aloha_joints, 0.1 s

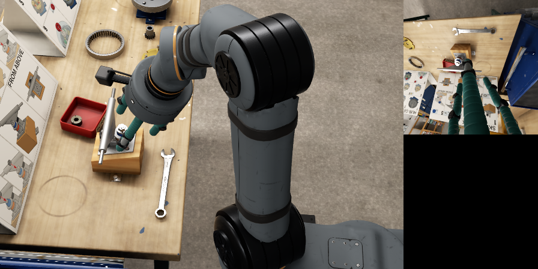R joints 4 56 5 132 16 26 56, 431 -300 204, 32 -26 -91, -55 73 -40, 70. Torso joints 817. Camera 317 417 1076, -1 -63 -77, -100 -4 5
[0.078, 0.975, 0.079, 2.303, 0.279, 0.452, 0.970, 0.55, 0.817]

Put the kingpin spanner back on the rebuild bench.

[0.077, 0.973, 0.079, 2.307, 0.298, 0.441, 0.961, 0.55, 0.818]
